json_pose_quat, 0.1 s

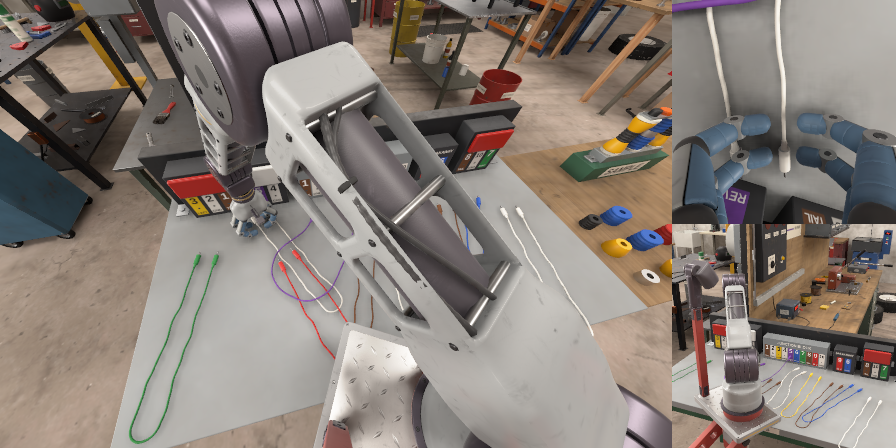R 558 555 5, 0 1 -100, -83 56 0, 23, tips 19 -19 131, 18 20 131, -18 19 131, -18 -20 131. Base. Head 16 55. Camera 242 210 594, 55 16 -82, 28 -96 0
{"arm": {"position": [0.558, 0.555, 0.005], "rotation": [0.005, -0.468, 0.884, 0.005], "gripper": 0.023, "thumb": [0.019, -0.019, 0.131], "index": [0.018, 0.020, 0.131], "middle": [-0.018, 0.019, 0.131], "ring": [-0.018, -0.020, 0.131]}, "base": [0.000, 0.000, 0.000], "head": [0.282, 0.962]}

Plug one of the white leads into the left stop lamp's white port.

{"arm": {"position": [0.558, 0.555, -0.002], "thumb": [0.018, -0.020, 0.130]}}
